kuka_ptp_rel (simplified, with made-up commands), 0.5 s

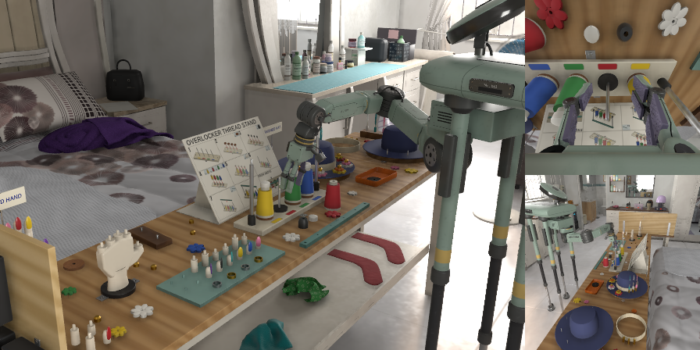R joints 23 104 -83 119 -88 85 -100, 604 284 130, 21 10 -97, -31 95 3, 65. Torso joints 615. Base. Camera -827 1458 786, 76 -56 -32, -59 -81 0

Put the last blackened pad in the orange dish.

PTP_REL {A1 -0.29, A2 -5.06, A3 -9.12, A4 -1.47, A5 -16.69, A6 -7.72, A7 1.03}
GRIP(65.7)
